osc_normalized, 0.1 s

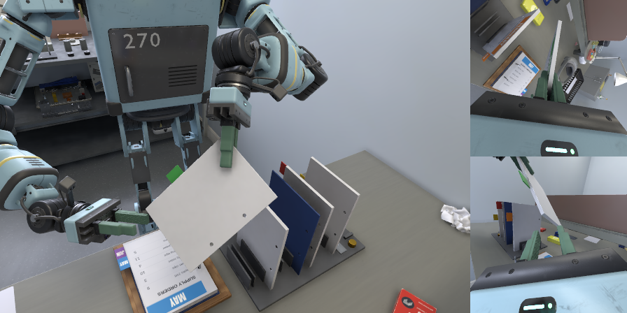R 510 -161 910, 60 78 20, 71 -62 34, 35. L 546 12 1052, 60 -29 -75, 51 -58 64, 7. Base. Camera 930 -164 1385, -71 35 -61, 40 91 7

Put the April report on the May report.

[0.064, 0.028, 0.011, -0.058, -0.140, 0.003, 0.37, -0.003, -0.004, 0.004, -0.007, 0.008, -0.001, 1.00, 0.000, 0.000, 0.000]
